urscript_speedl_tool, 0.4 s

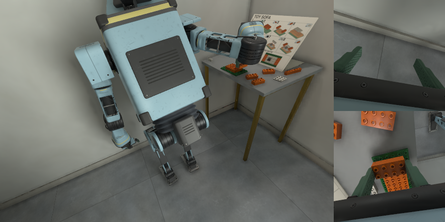R 413 466 945, 0 100 0, -93 0 -37, 62. L -497 1016 840, -1 84 54, 91 -21 35, 110. Base. Camera 1251, -11 63 77, 98 18 0

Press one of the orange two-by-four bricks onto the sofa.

speedl(in_tool([0.000, 0.009, 0.009, 0.00, 0.00, -0.06]), a=5) # right
rq_move(133) # right
speedl(in_tool([0.000, 0.000, 0.000, 0.00, 0.00, 0.00]), a=5) # left
rq_move(0) # left
set_base([0.000, 0.000, 0.000])
